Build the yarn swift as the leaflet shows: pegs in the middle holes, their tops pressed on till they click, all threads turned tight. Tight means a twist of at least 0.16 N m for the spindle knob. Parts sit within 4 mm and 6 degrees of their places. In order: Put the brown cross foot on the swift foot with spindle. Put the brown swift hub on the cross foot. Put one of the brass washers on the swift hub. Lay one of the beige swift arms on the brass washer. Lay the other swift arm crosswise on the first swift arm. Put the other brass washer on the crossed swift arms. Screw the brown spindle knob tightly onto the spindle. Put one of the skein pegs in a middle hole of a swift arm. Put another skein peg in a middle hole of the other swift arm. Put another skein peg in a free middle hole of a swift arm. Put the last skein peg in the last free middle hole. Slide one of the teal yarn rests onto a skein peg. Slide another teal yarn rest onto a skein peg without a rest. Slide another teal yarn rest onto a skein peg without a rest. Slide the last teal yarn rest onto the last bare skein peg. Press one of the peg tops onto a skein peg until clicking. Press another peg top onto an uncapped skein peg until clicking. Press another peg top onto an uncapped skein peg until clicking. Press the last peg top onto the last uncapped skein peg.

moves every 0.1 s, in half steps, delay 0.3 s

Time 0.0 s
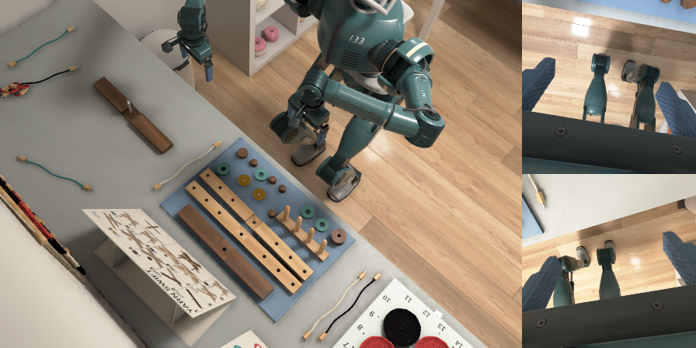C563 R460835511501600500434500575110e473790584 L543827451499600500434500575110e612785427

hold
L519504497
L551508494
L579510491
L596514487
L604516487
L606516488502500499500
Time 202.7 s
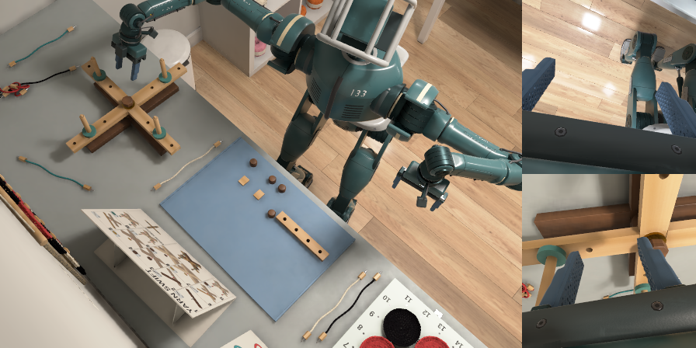C563 R400859521478594473579501439060e473818579 L618837403500600500418500557110e684816412

R575516455512466493500e493498494
R573514457512466495500e490498491
R575514455514466495500e486498488
R573514457514466495500e484498483
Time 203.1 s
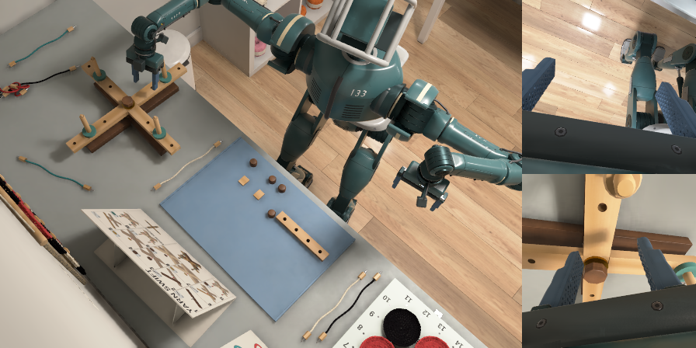C563 R417862512490597478592501462060e473818579 L618838403500600500418500557110e684816412

R573516457513466497500e481498479
R573514457513466497500e478498474
R573514457513466499500
R571514456512466501500
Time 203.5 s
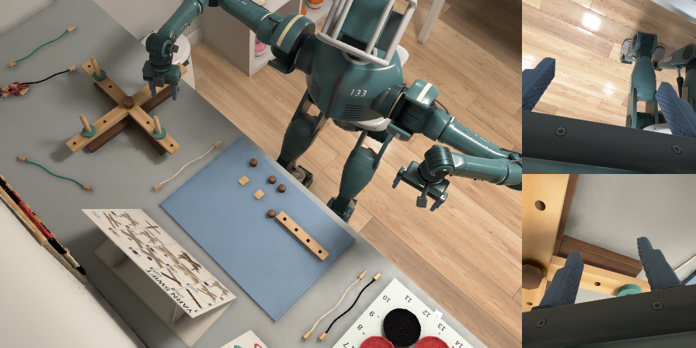C563 R433865502497599486599501487060e471818576 L618838403500600500418500557110e684815412

R571514456514466502500
R571514456514468502500
R569514458514468502500
R569512458514466503500
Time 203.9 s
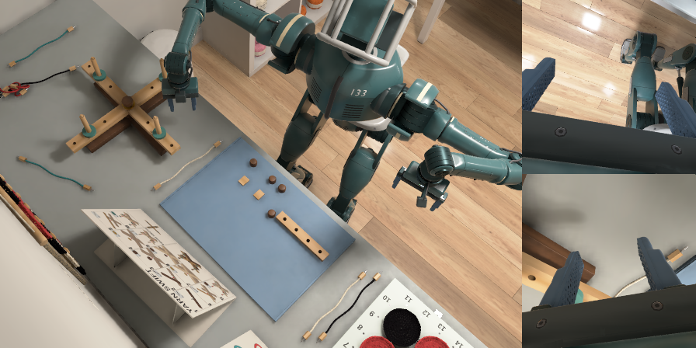C563 R449868493500600496599501513060e465817570 L618838403500600500418500557110e684815412

R569512458512466503500e467498428
R569514458511468505500e469496420
R567514457511468507500e474500409
R569514456511466507500e478502401
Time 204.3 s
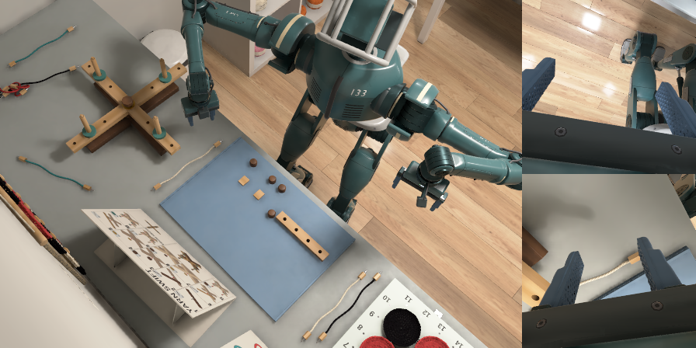C563 R464871483497600506593500537060e458818557 L618838403500600500418500557110e684815412

R569512456511466507500
R567512455511466507500
R567514455510466509500
R568514453510466511500
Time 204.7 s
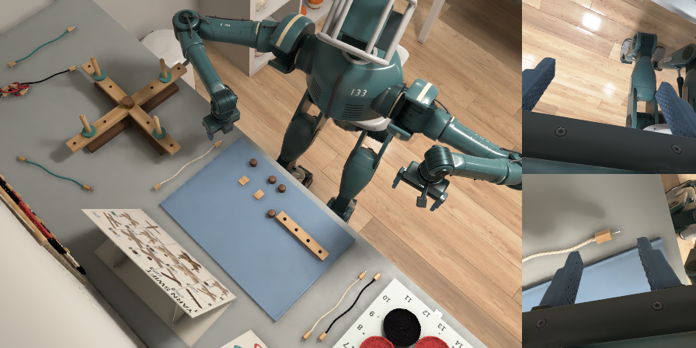C563 R479874474490599513580501559060e452818537 L618838403500600500418500557110e684815412

R567512455508468510500e522492382
R570512454508466510500e532472382
R561510456508470510500e543462389
R553510462506474508500e546472407
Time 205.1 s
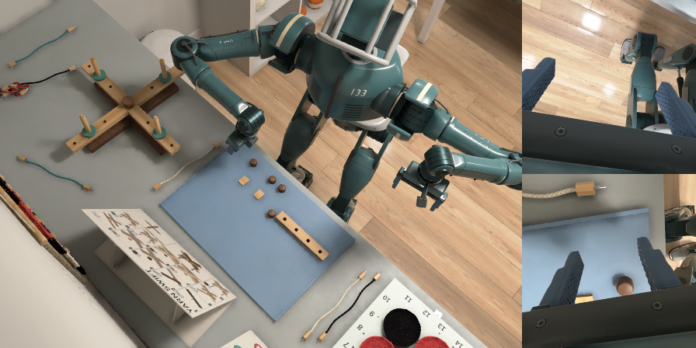C563 R494877464479596517562500578060e452819512 L618838403500600500418500557110e684815412

R537508474503480505500
R518504488
hold
hold
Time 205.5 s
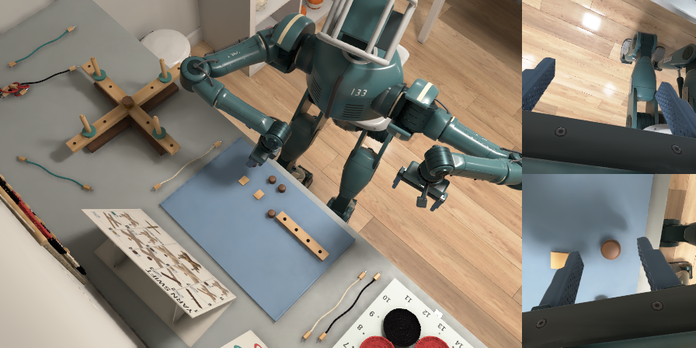C563 R507879455468593516543500590060e462813485 L618838403500600500418500557110e684815412

hold
R495518505500500500482
R488538507
R485544509
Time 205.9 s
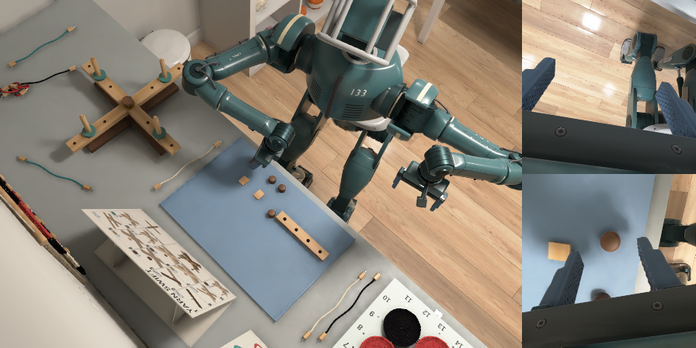C563 R507879454468593515542500591060e462813485 L618838403500600500418500557110e684815412

R486540507
R493524504
hold
hold
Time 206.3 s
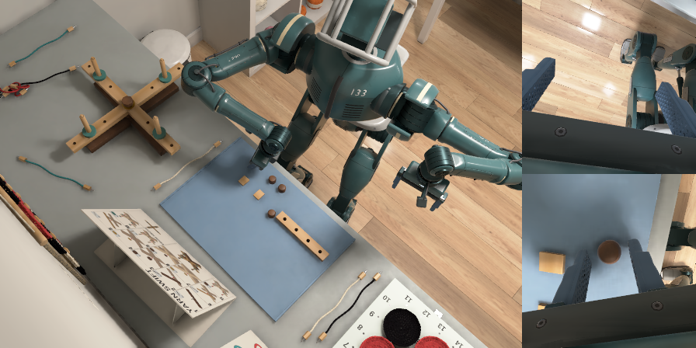C563 R505887456468593515542500591042e461816486 L618838403500600500418500557110e684815412

hold
hold
R500500500500500500473
hold
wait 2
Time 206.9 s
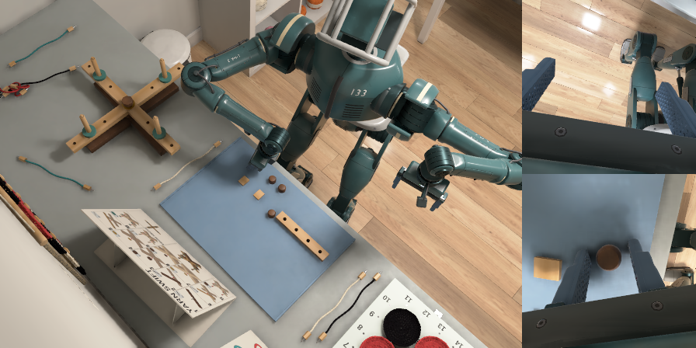C563 R504889456468593515542500591042e461818487 L618838403500600500418500557110e684815412

hold
hold
R498494500
R488470507
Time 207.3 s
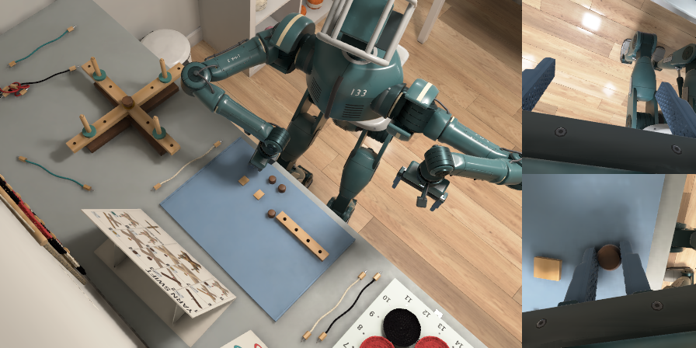C563 R504889456468593515542500591025e461818487 L618838403500600500418500557110e684815412

R471446515
R445442529
R423452542
R411462552
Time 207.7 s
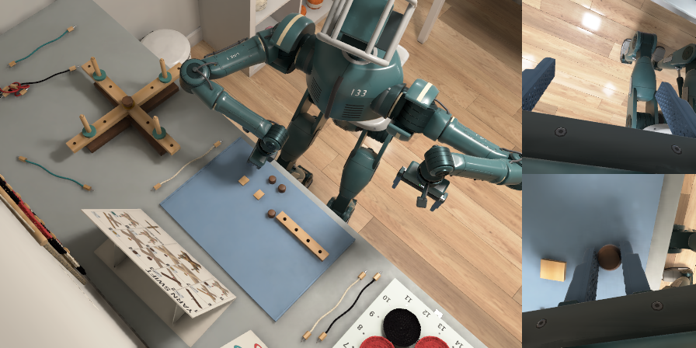C563 R501883458468593515542500591025e459814491 L618838403500600500418500557110e684815412

R406468553
R406472553
R404472552e500494615
R404472552
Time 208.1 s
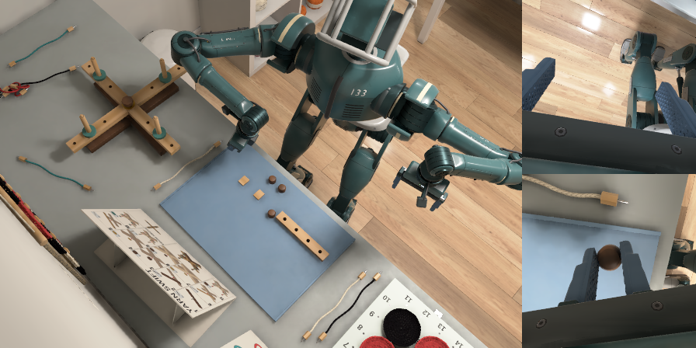C563 R485874467468594515542500591025e453811509 L618838403500600500418500557110e684815412

R404472552
R404472552501502502500
R404472552
R406472553
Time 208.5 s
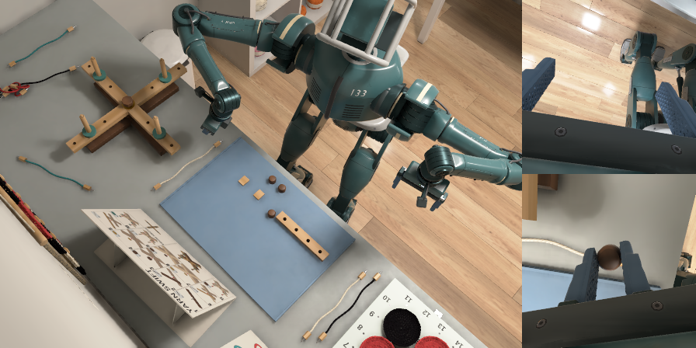C563 R465868478468594515542500591025e452810536 L618838403500600500418500557110e684816412

R406472553
R404472552
R404472552
R404472552
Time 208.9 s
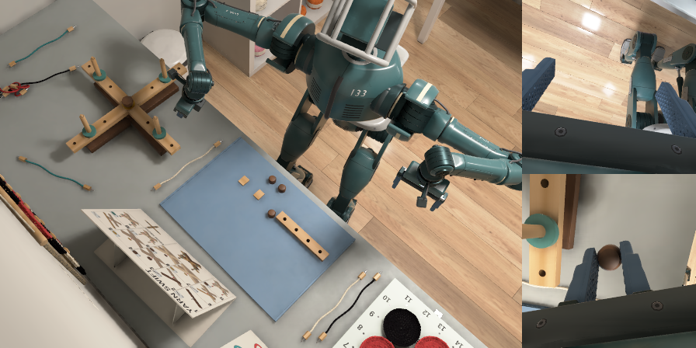C563 R444862490468594515543500590025e457814554 L618838403500600500418500557110e684815412

R407472551
R405472550
R407472551
R406472553
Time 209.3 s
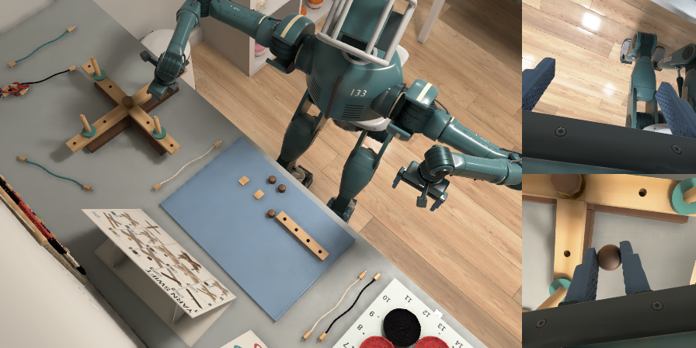C563 R423856501468594515543500590025e461816564 L618838403500600500418500557110e684815412

R405472550
R405472548
R405472550
R407472551e484478465
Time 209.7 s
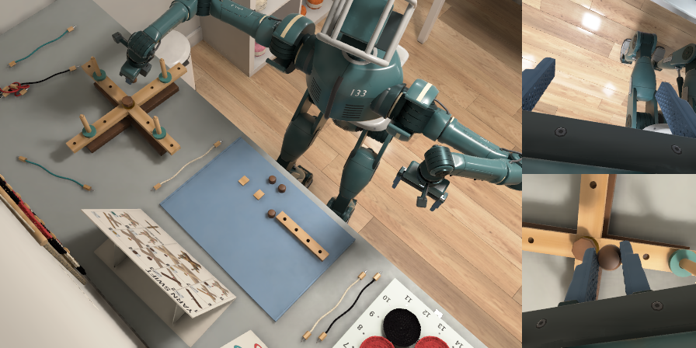C563 R400850514468594515543500590025e462816564 L618838403500600500418500557110e684815412

R407472551e484470459
R415474542
R432478532
R461486517
